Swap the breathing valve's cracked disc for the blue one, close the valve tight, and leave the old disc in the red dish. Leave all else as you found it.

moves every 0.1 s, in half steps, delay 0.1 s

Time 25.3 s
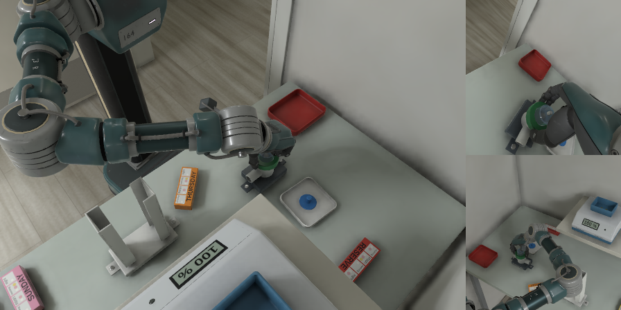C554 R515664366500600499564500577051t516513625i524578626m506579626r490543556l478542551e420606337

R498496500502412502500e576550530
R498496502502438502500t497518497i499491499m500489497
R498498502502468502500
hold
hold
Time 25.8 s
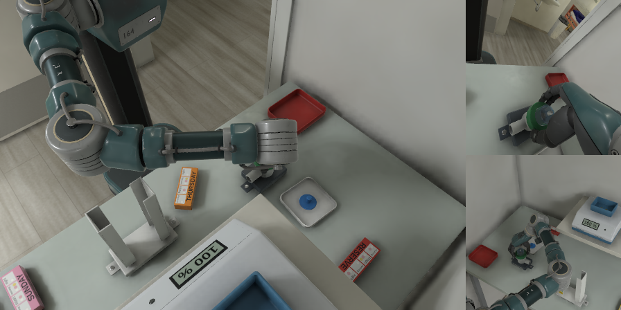C554 R515664366501600500513500599052t515513624i524578626m506579626r490543556l478542551e434615342

R500496502500502502500t500517498i499492499
R500498502500504502500t500507499i499496499m500495499
Rt500499500i500501500m500500501
R500498502500506502500t500499500i500501500m500501500
R500496502500516502500t500498500i500502500m500501500
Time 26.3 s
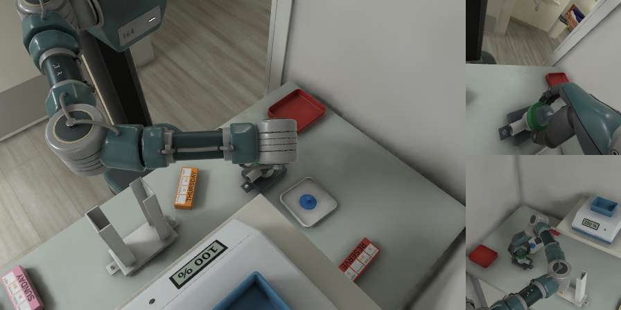C554 R515664366500600500514500599054t514511624i525580626m507581626r490543556l478542551e434615342

R500498502500532500500t500498500i500502500m500502499
R500500502500564500500t500496500i500504500m500504500
R502500502500592502500t500492500i499510500m500509499r500500503l501498502e428490475
R500498502500602500500t501494500i499508500r500499504l501497503
R502498502500598500500m500504500r500498507l500499504e437454481
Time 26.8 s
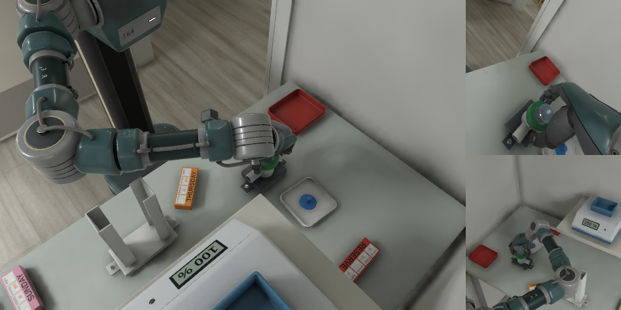C554 R515664365499600500561501580068t514505624i524588626m507588626r490542557l479541552e424615338

R502498504500590500500r500499504l500499503
R502498502500584500500i500499500m500499500r500500504
R502500504500580498500r500500502l500500502
R502500502500580498500t500501500r500500502l500500502e498498500
R502498502500584500500r500500502
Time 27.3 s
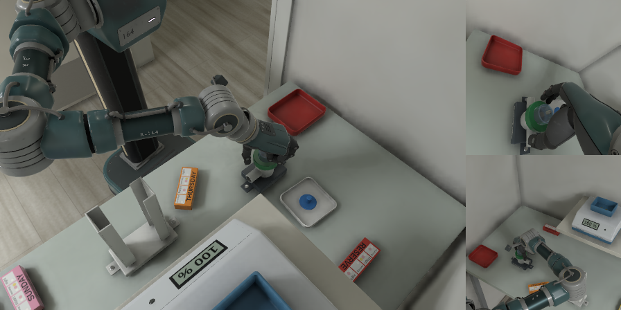C554 R515664366500600500599500516072t515503624i524590626m507590625r490541564l478539556e414604336

R502500500500590500500l500500502
R502498500500598500500r500499501
R500498502500606500500r500499501l501500502
R500498502500612500500e584498526
R500500502500614500500
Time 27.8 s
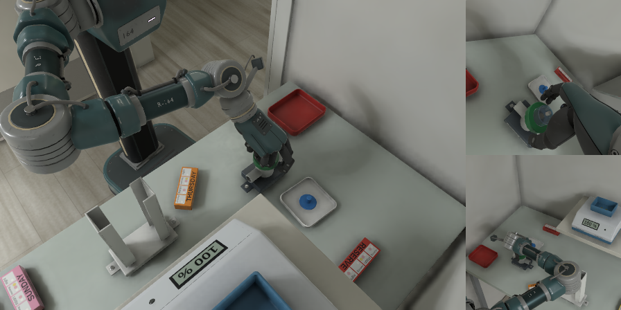C554 R515664365500600501577501437071t515504624i524589626m507590625r490540566l479539559e423605337

R500500500500614502500
R498502504500612502500e593494547
R498500506500612502500e588454554
R498498506500612504500e584434562
R498498504500612504500e575440566
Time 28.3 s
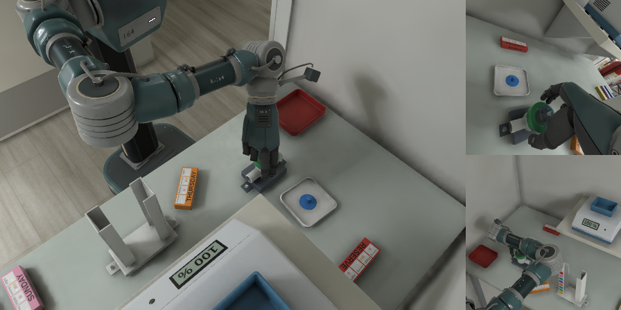C554 R516664365501600500489501401071t515504624i524589626m507590625r490540566l479539560e445602348

R498498504500610502500e564452563
R498496502500600500500e547472549
R498496504500582500500e535484539
R500498504502548502500
hold
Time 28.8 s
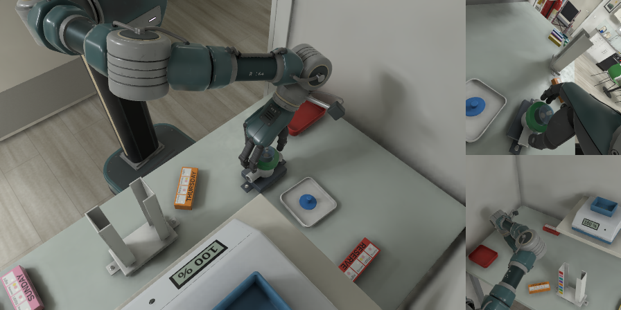C554 R515664365500600500418500443071t515504624i524589626m507590625r490540566l479539560e460591361

R500500502500502500500
R498500502
hold
Rt500503500i500498500m500497500
R500500502500498500500t500509500i500492500m500491500
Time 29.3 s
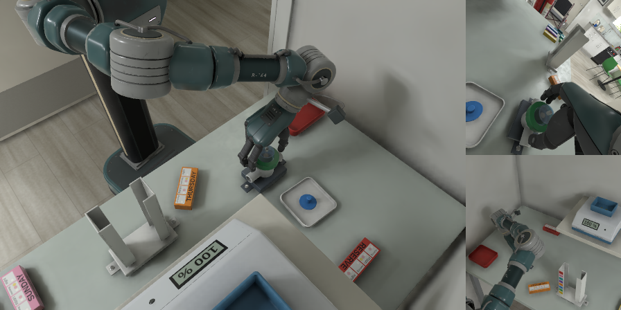C554 R515664365500600500416500445071t515504624i524589626m507590625r490540566l479539560e461591362

R500500502500494500500t500512500i500489500m500488500
R500500502500480500500t500510500i500489500m500490500
R500498502500460500500t500508499i500499499m500498499r500500499l500500499e490480497
R500498502498428498500t501521497i499494499m499493498r500500497l500500498
R502498502498402498500t502534492i498487498m499486496l500500497
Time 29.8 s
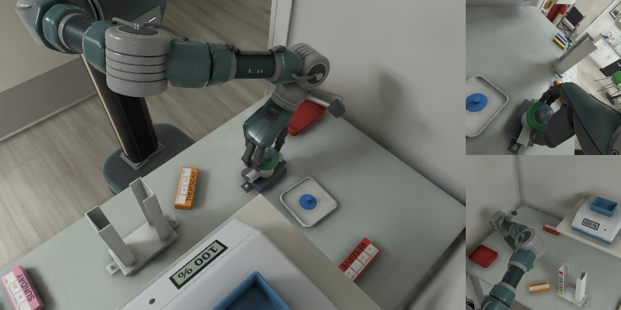C554 R515664365500600501429500430054t515512624i524581625m507581625r490540566l479539559e459590362

R502496500498388500500t502533492i499485498m500485496r500500497e452464468
R502496498498386500500t503536491i499481497m500480495r500500497l501501497
R502496498498388500500t503534491i499482497m500481495r500500497e433472459
R504496498498388498500t504532493i499484498m500483496r500500497l501501498
R504496500498388498500t503529494i499488499m500486497r500500497l500500498e415490454
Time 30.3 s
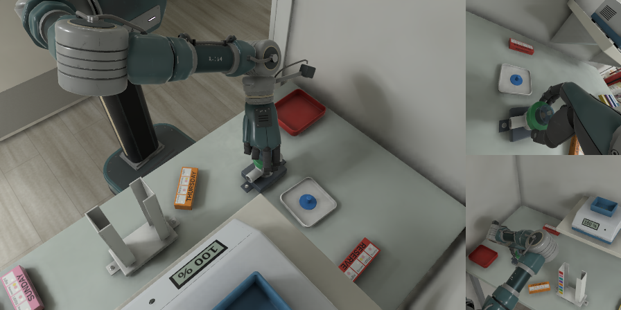C554 R515664365499600500520500402051t514513624i524579625m506579625r491540561l479540555e447581354

R504496500498386498500t503526495i499490499m500488497l500500498
R504496500498386500500t503523496i499492499m500490498r499501497l500500498e413504460
R504496500500390500500t502520497i499493499m501491498l500501498
R504496500500408498500t501519497m501492498e445492484
R504496500500426498500i499493499r500501499l500501499
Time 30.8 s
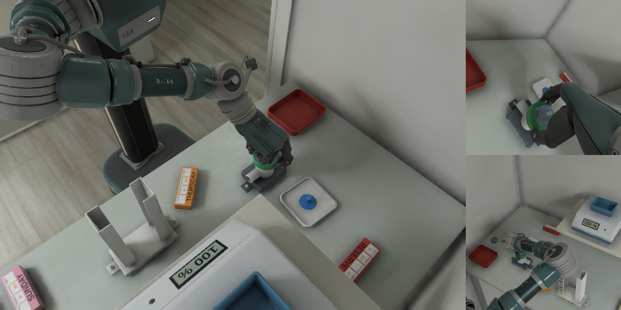C554 R515664366498600500593501463052t516512624i524579625m506579625r490541557l479541552e425581343

R502496502500434498500t500520497r500502499e480490499
R502496502500436498500t501524496i499491499m500490498
R502496502500440498500t501525496e479548478
R502496502500440500500t501526495i499490498m500489497e478586468
R502496500502440500500t501526496i499490499e482602471
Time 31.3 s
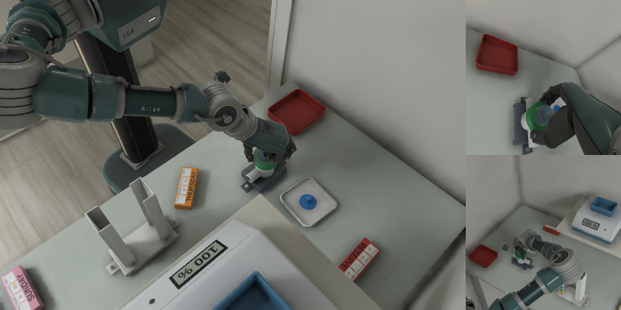C554 R515664366499600499598501519052t515512624i523579625m506579625r490542556l478542551e419582341

R502496502502430500500e495610480
R500496502502420500500e511618489
R498496502502410500500e536606503
R498496502502400500500t500524496i499490499
R498496504502396500500
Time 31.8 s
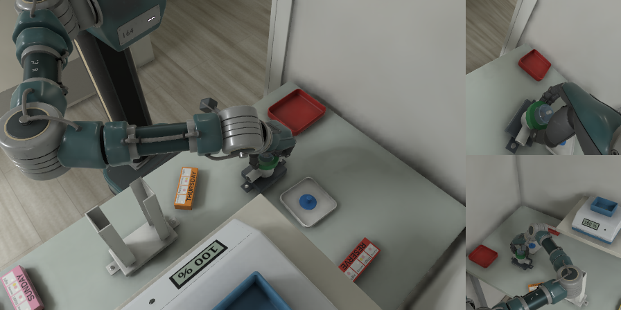C554 R515664366500600499564501577052t516513624i524580626m506580625r490542556l478542551e420608337

R498496504502412500500
R498496504502438500500
R498496504500468500500e531500514
hold
hold
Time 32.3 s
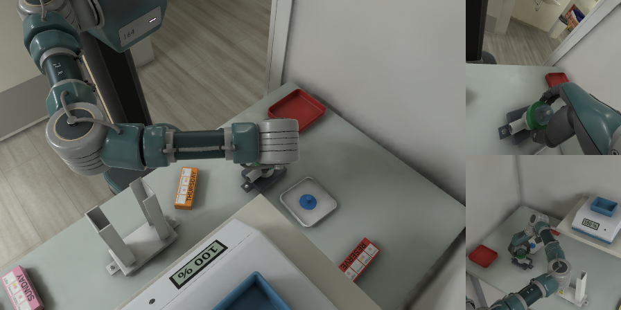C554 R515664365500600500513500599052t515513624i524580626m506580625r490542556l478542551e435614342

hold
Rt501515498i499493499m500492498
R500498504500502500500t500503500i500498500m500498500
R500498504500504500500t500499500i500501500m500501500
R498498504500506500500t500499500i500502500m500502500
R500498502500516500500t501499500i500502500m500502500
R500498502500532500500t501499500i500503500m500502500
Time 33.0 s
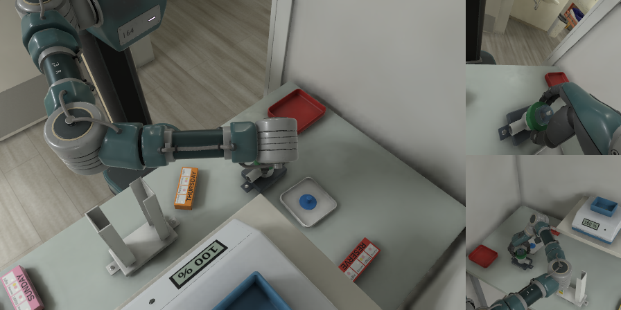C554 R515664366500600500515500599056t514511624i524581626m506582626r490542556l478542551e434614342

R500500502500564502500t501494500i500506500m500506500r500499502l500499501e447494480
R500500502500590502500t501492500i500507500m500507500r500497503l501497503
R502498500500600500500t500494500r500498506l501498505e427472477
R502500502500598498500t500498500r500499504
R502498502500590498500r500500503l500500503e457446491
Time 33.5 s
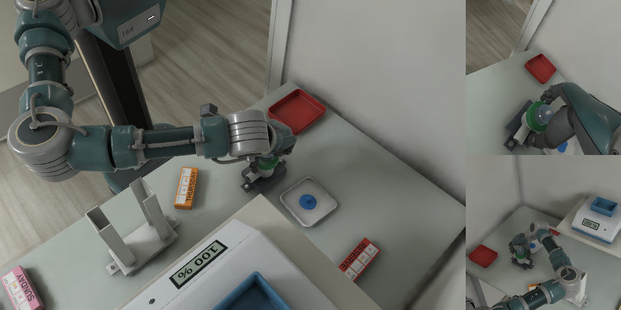C554 R515664365499600500567501574071t515504625i524589626m506589626r490540559l479539554e421611337

R502498504500580498500r500500502
R502498502500574500500r500500502l500500502
R502500502500574500500r500500502e504452506
R502500502500574500500r500500502l500500502
R500498502500576500500r500500502
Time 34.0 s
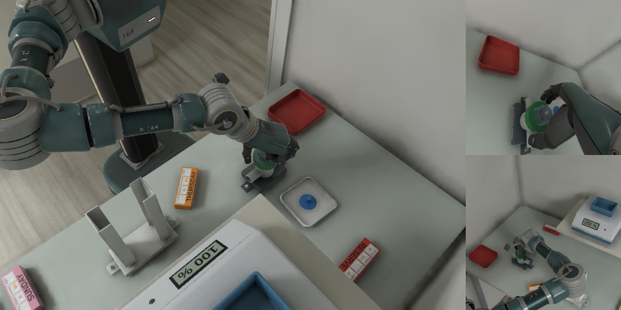C554 R515664365499600500599501512071t515504625i524589626m506590626r490540564l478539558e415598336

R500498500500582500500r500500502
R502498500500594498500
R502500502500604498500e571496521
R500500504500610500500
R500498502500612502500
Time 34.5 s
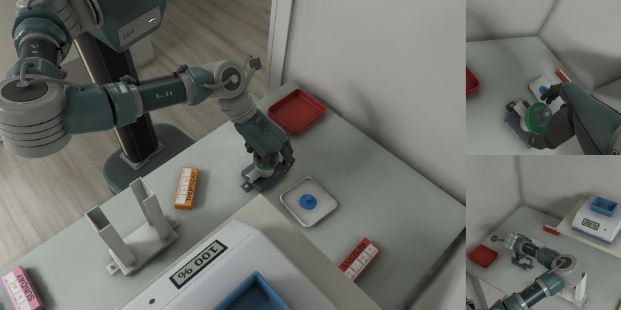C554 R515664365500600500580500439071t515504625i524589626m506590626r490540566l478539559e425595339

R500500502500614502500e593504543
R498502504500614502500
R498500506502612502500e581500550
R496502506502612502500e576480558
R496498504500612502500e568480557
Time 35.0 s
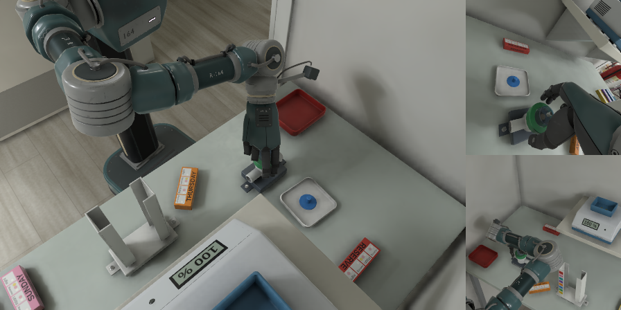C554 R516664365500600500493500400071t515504625i524589626m506590626r490540566l478539559e447596350

R498498506500606502500e556488552
R498500504502596502500e545490545
R500498504502572500500e532488534
R500498504500538500500
hold
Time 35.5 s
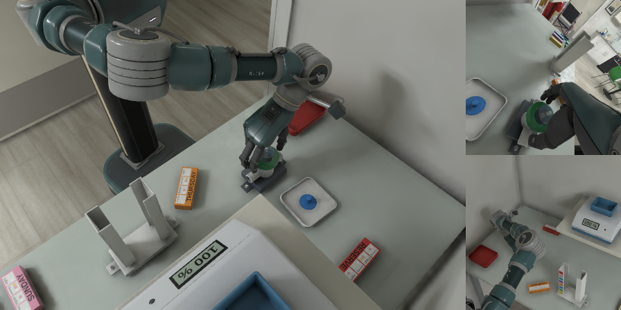C554 R515664365500600500419500441071t515504625i524589626m506590626r490540566l478539559e460591362

hold
hold
Rt500504500i500497500m500495500
R500500502500496500500t500510500i500491500m500489500
R500500502500482500500t500511500i500490500m500488500
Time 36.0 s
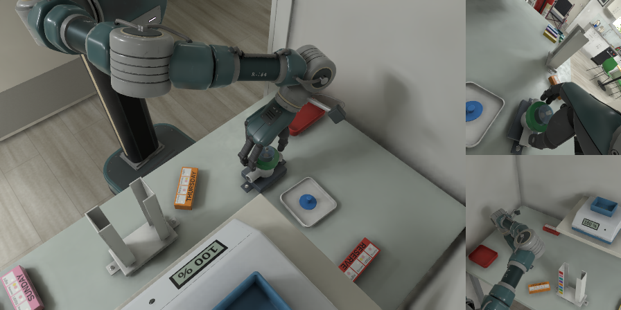C554 R515664365500600500416500445067t515505625i524588626m506587626r490540566l478539559e461591363

R500498502500462500500t500510500i500490500m500495500
R502498502498430498500t500498500i500500499m500500499e477472486
R502498500498404498500t500511499i499495499m500493498r500500499
R502498502498390500500t502525495i499489498m500486496r500500497l501501498
R502498502498386500500t502536491i498484498m500481495e442468464
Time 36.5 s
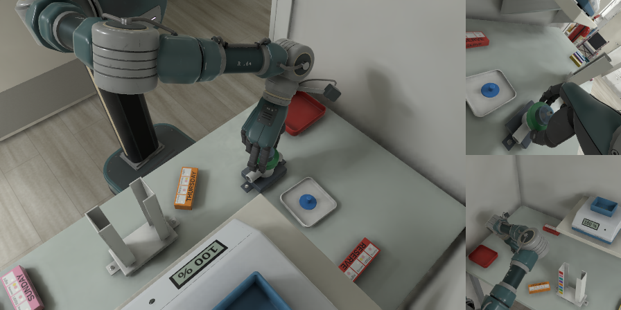C554 R515664365500600500458500409053t515512625i524580625m506580625r490540566l478539559e456586360

R502496502498386500500i499485498r500500497l501501497
R502496500500388500500i499484497m500480495r500500497e423478456
R502496500500388500500t502531493i499485498m500482496r500500497l500500498
R502496500498386498500t501528494i499488498m500485496r500500497l500500498e409498453
R502496500498386498500t501524495i499491499m500487497r500500497l500500498
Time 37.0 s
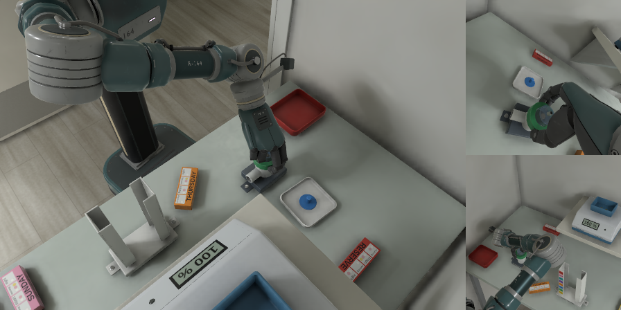C554 R515664365499600500555501417051t515513625i524578625m506579625r490540561l479540555e438580349

R502496500500390500500t500521497i499493500m500489498l500501498e420506466
R502496500500406500500t500518497i499494499m500490498r500501497l500501498e443496482
R502496500500424498500t500517498i499494499m499491498l500501498e464488493
R502498500500434498500t500516498i499495499l500501498
R502498500500438500500t500517498r499501499
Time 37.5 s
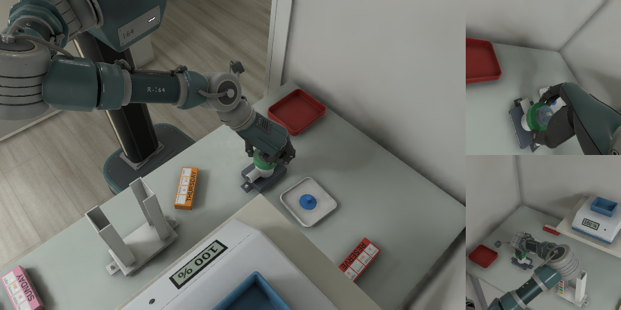C554 R515664366499600500599501486052t516512624i524578625m506579625r490541557l478541552e422580342

R502496498500440500500t500521497i499493499m500490498e481542481
R502496498502440500500t500523496i499492499m500489497r500502499e480576472
R500496498502440500500t499524496e480602470
R500496500502432500500e492616477
R500496500502420500500t498523496
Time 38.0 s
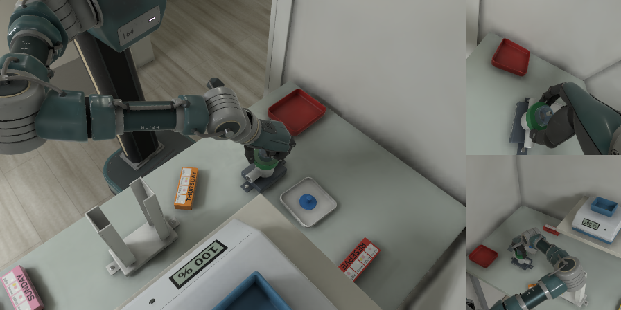C554 R515664366500600499592501540051t517512624i524578625m506579625r490543556l478542551e417592338

R498496498502410500500
R498498500502398500500
R498500502502396502500e580564526
R500500502502414502500t498522496i499489499m500486497
R500500502502440502500
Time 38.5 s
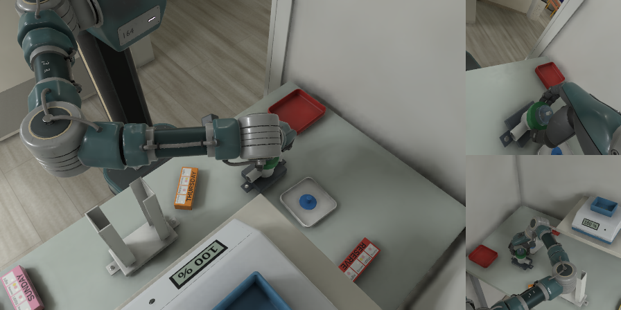C554 R515663366501600499532501595051t516513624i524579625m506580625r490543556l478542551e428611339

R500496502502468500500
hold
hold
hold
R500498504502500502500t499514498i499494499m500491498
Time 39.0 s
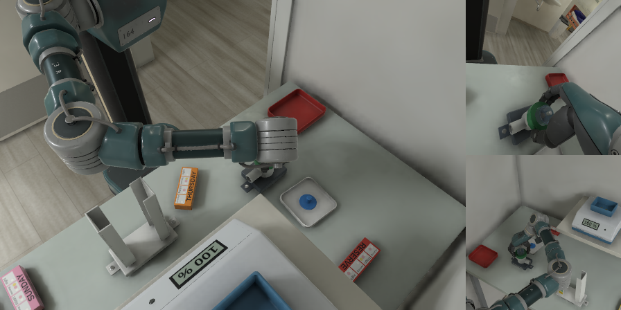C554 R515663365501600500512500599051t515513624i524579626m506580625r490543556l478542551e434614342

Rt500503500i500499500m500498500
R500500502500498502500t500499500i500501500m500501500
R500496502500498502500t500499500i500502500m500501500
R500482504t500498500i500502500m500502500
R500468504t500498500i500502500m500502500
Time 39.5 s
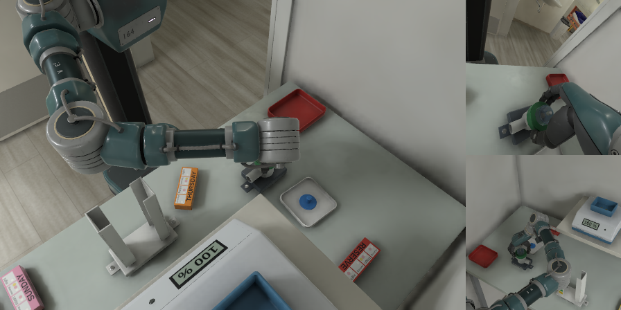C554 R515663365500600500511500599056t515511624i524581626m506582626r490543556l478542551e435614342

R500472504t500496500i500504500m500505500r500499502l500499501
Rt500497500m500503500r500497503l500500503
Rt500498500r500498506l500499504
Rr500499504l501497504
Rt500504500i499497500m500497500r500500507l501498506
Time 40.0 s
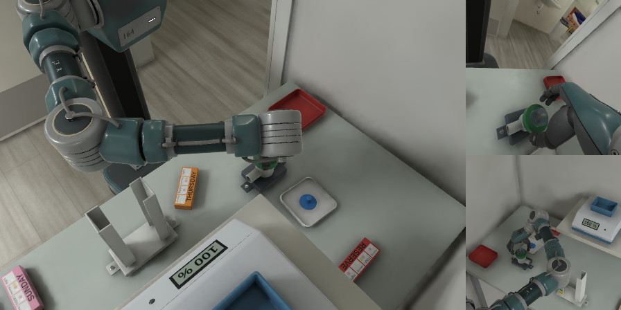C554 R515659366500600500511500599063t515508624i524585626m506586626r490540560l478541554e435612342

Rt500506500i499495500m500495500
Rm500495500l500500503
Rt500505500i500495500m500495500
Rt500504500i500495500m500494500
Rt500504500i500495500m500494500
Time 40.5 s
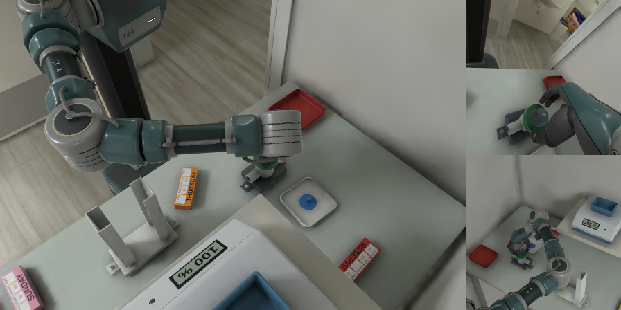C554 R515659366500600500511500599050t515514624i523579626m506580626r491540566l479539559e435612342

Rt500504500i500495500m500494500
Rt500504500i500495500m500494500
Rt500504500i500495500m500494500
Rt500504500i500495500m500494500
Rt500504500i500494500m500494500
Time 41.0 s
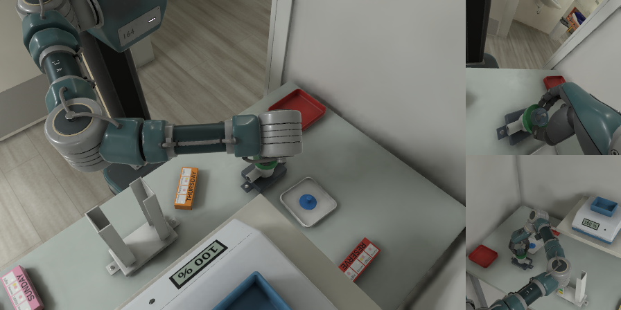C554 R515659366500600500511500599036t515520624i523571626m506570626r491540566l479539559e435612342

Rt500504500i500494500m500494499
Rt500499500i500494500m500499499
Rt500503499i500498499m500497498
Rt501512498i499496499m500494498r500500498l500500499
Rt501517497i499495498m500492498r500500497l501500497
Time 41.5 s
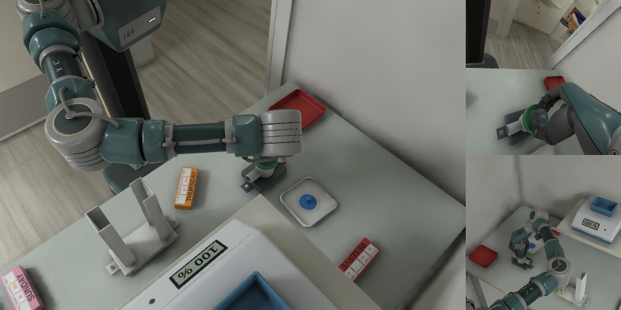C554 R515659366500600500511500599031t515521624i524566626m506567625r491540566l479539559e436612342

Rt501515497i499494498
R500494502500496500500t501514497i499492498m500491497r500500497l501501497
R498488502500492500500r500500497l501500497
R500486502500490500500
R500490502500488500500t500514497i499493498r499500497l500500498
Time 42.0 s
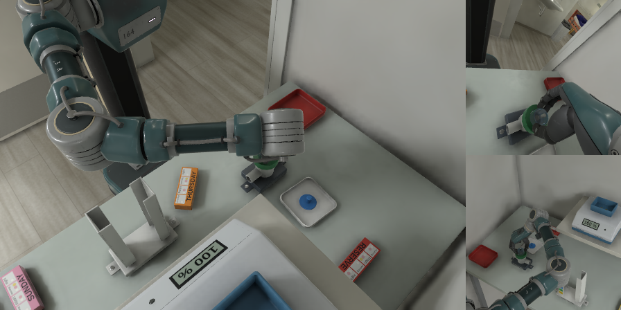C554 R515658365500600500507500600028t516523624i523565625m506566626r491540561l479539555e436612342

R498492502500486500500t500515496l500500498
R498490504500486500500t500517496i499491498m499490497r500501497
R498482504498490500500t501519495i499490497m499489496r500501498l500501498e514484505
R500478504498492500500t501517496i499492498m500490497r500501498
R500472502t501514497i499494498m500492497
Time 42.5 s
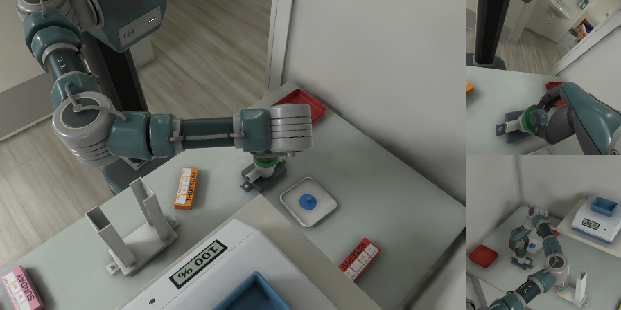C554 R515655365500600500497500600027t515524624i524565625m506566626r490541558l479540552e439610344

R500468502r500501499l500501499
R500476504
R500490504r500501499l500501499
hold
hold
Rr499501500
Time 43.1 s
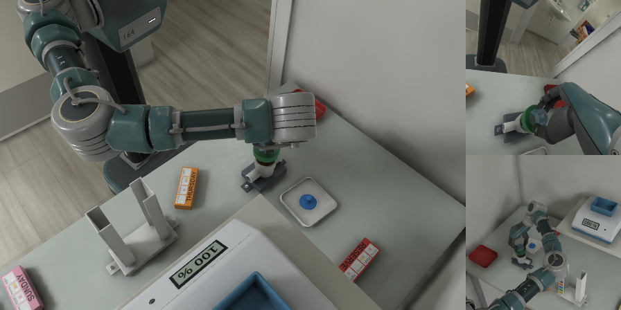C554 R515650365500600500496500600027t515524624i524565625m506566626r490542556l478541551e440607344

R498498506500502500500
R485498515500516500500
R468496528500534500500
R447494544500556500500e401498459
R434492559500574500500t501515496i499493498e376488461
R429500563500584500500t501517496i499492498m500491497e372482469
